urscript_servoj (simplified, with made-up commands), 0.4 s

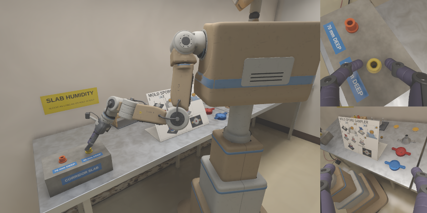R joints 18 122 -32 129 -6 42 -169, 302 -296 435, 27 76 -58, 80 -52 -30, 126, tips 0 -74 146, 0 74 147. L joints -21 2 80 109 -26 -68 137, 12 708 129, -2 61 -79, 100 2 -1, 36, tips 0 27 146, 0 -26 147. Torso joints 596. Base. Camera -716 461 584, 92 -11 -37, -12 -99 -1
right: servoj([0.3150, 2.1235, -0.5535, 2.2572, -0.1046, 0.7335, -2.9459])
right: rq_move(0)
right: set_thumb([0.000, -0.074, 0.146])
right: set_index([0.000, 0.074, 0.147])
left: servoj([-0.3681, 0.0399, 1.3920, 1.9079, -0.4532, -1.1890, 2.3879])
left: rq_move(181)
left: set_thumb([0.000, 0.027, 0.146])
left: set_index([0.000, -0.026, 0.147])
set_torso([0.596])
set_base([0.000, 0.000, 0.0000])

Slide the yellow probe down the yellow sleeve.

right: servoj([0.3158, 2.1239, -0.5544, 2.2575, -0.1044, 0.7337, -2.9462])
left: servoj([-0.0530, 0.0260, 1.6040, 2.0917, -0.7796, -1.4012, 2.2851])
left: rq_move(180)
left: set_thumb([0.000, 0.028, 0.146])
left: set_index([0.000, -0.026, 0.146])
set_base([0.000, 0.000, -0.0004])
